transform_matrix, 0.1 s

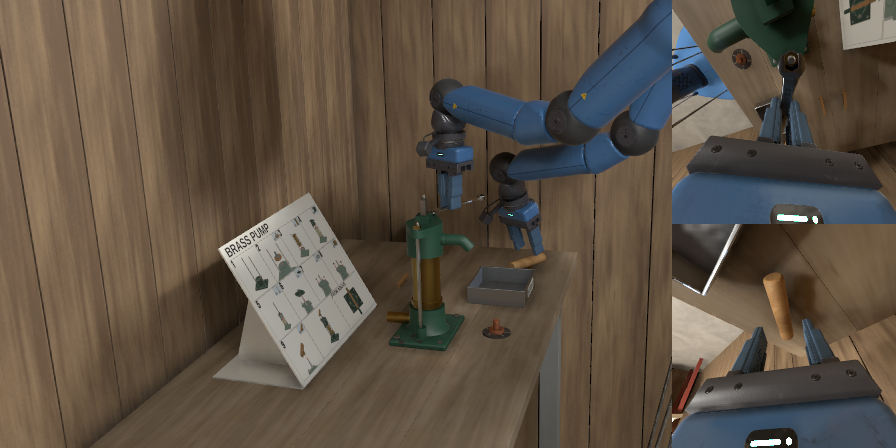R 462 -418 847, -20 -28 -94, 82 -57 0, 52. L 574 -101 1037, 0 0 -100, 85 -53 0, 13. Base. Camera 141 1584 1497, 37 -89 -27, -93 -37 -6
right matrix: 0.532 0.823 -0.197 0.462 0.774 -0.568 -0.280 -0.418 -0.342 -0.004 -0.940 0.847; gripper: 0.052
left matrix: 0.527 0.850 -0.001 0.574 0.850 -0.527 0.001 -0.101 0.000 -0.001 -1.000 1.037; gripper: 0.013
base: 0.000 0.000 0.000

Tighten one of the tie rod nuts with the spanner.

right matrix: 0.532 0.823 -0.198 0.463 0.774 -0.568 -0.280 -0.417 -0.343 -0.004 -0.939 0.847
left matrix: 0.544 0.839 0.003 0.573 0.839 -0.544 0.000 -0.097 0.001 0.002 -1.000 1.037; gripper: 0.000
